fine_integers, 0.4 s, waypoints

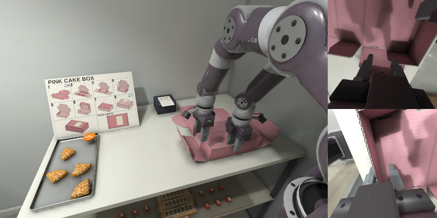R 448 4 913, -1 0 -100, 100 1 -1, 34. L 526 123 938, 0 0 -100, -100 -2 0, 47. Base. Camera 33 424 1418, 82 -22 -53, -26 -96 -1
44817,357,91297,-22040,-22316,181,3442,52571,12346,93829,22399,-22018,-14,4736,0,0,0

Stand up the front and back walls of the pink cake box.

44655,344,88224,-22070,-22344,90,770,52299,12361,93530,22398,-22033,-9,4780,11,-8,0
